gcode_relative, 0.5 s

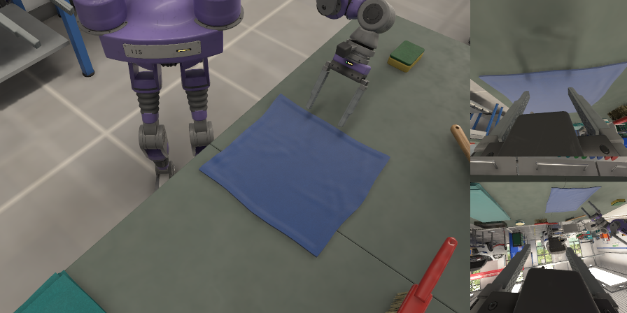R 468 -134 1196, 50 77 -40, -76 61 23, 74. L 449 412 912, 40 -40 -82, 71 70 1, 80. Camera 1088 129 1607, -60 6 -80, 8 100 1

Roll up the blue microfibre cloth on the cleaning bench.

T1 G91 G1 X19.4 Y91.7 Z-81.5 A-29.2 B-9.7 C9.6 S63.0
T2 G91 G1 X-32.1 Y-37.6 Z20.5 A1.4 B0.1 C0.0 S62.4
